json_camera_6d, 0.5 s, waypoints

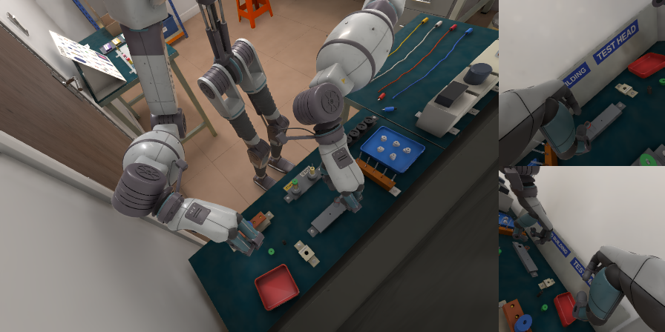R -10 175 505, 51 65 57, 75 0 -67, 14, tips 24 34 133, 26 82 135, 8 54 93. L 239 77 599, 28 55 79, -41 -67 62, 13, tips 24 -34 133, 26 -82 135, 9 -54 92. Camera 1470, -24 -50 -83
{"right": {"position": [-0.010, 0.175, 0.505], "rotation": [0.434, -0.760, 0.484, 0.745, 0.001, -0.667], "gripper": 0.014, "thumb": [0.024, 0.034, 0.133], "index": [0.026, 0.082, 0.135], "middle": [0.008, 0.054, 0.093]}, "left": {"position": [0.239, 0.077, 0.599], "rotation": [-0.871, 0.490, -0.039, -0.407, -0.673, 0.617], "gripper": 0.013, "thumb": [0.024, -0.034, 0.133], "index": [0.026, -0.082, 0.135], "middle": [0.009, -0.054, 0.092]}}

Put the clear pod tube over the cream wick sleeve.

{"right": {"position": [-0.010, 0.174, 0.505], "rotation": [0.434, -0.760, 0.484, 0.744, -0.001, -0.668], "gripper": 0.015, "thumb": [0.024, 0.033, 0.134], "index": [0.026, 0.083, 0.135], "middle": [0.008, 0.054, 0.094]}, "left": {"position": [0.251, 0.099, 0.627], "rotation": [-0.871, 0.490, -0.040, -0.404, -0.667, 0.626], "gripper": 0.014, "thumb": [0.024, -0.034, 0.133], "index": [0.025, -0.082, 0.135], "middle": [0.009, -0.054, 0.092]}}
